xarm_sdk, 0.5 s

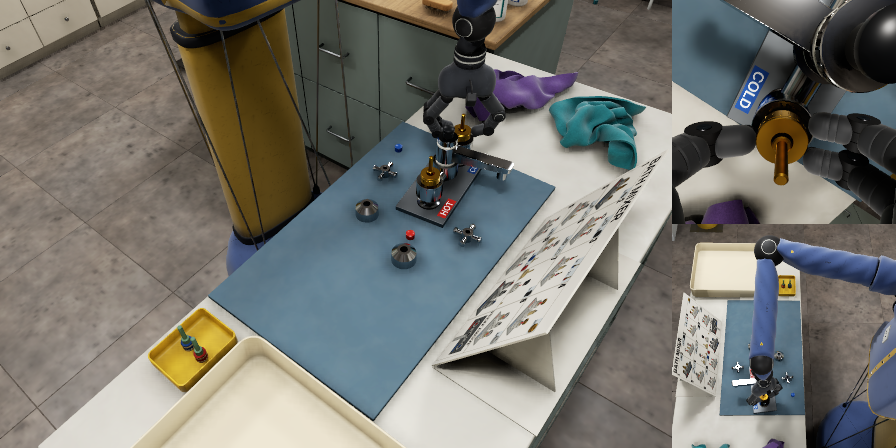R 596 110 94, 0 0 -100, -73 -68 0, 37, tips 0 -32 159, 15 27 160, -15 26 159. Camera 1189 -670 885, -54 39 -74, 64 76 -7
arm.set_servo_cartesian([595.6, 110.3, 94.1, -179.9, -0.2, -46.9])
arm.set_gripper_position(205)
arm.move_thumb(0.0, -32.5, 159.3)
arm.move_index(15.2, 27.4, 159.6)
arm.move_middle(-15.2, 26.2, 159.3)

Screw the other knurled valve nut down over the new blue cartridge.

arm.set_servo_cartesian([596.0, 110.6, 94.4, -179.9, -0.1, -27.8])
arm.set_gripper_position(89)
arm.move_thumb(0.0, -23.7, 156.2)
arm.move_index(15.2, 23.4, 158.5)
arm.move_middle(-15.2, 23.3, 158.7)
